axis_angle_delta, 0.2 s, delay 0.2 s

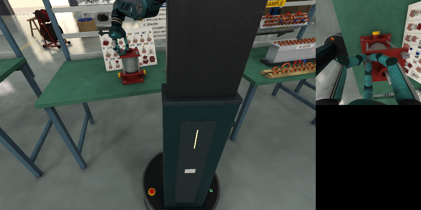R 440 362 991, 4 0 -100, 92 -40 4, 12, tips 0 -14 152, 12 7 152, -13 8 152. Base. Camera -538 124 1328, 79 2 -62, 0 -100 -3

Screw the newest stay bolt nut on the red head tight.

position: 0.0 -0.1 0.0; rotation: 0.00 0.00 -1.00 52.1; gripper: 0.0; thumb: 0.0 1.2 -0.6; index: -1.4 -0.8 -0.8; middle: 1.4 -0.8 -0.8
base: 0.0 0.0 0.0
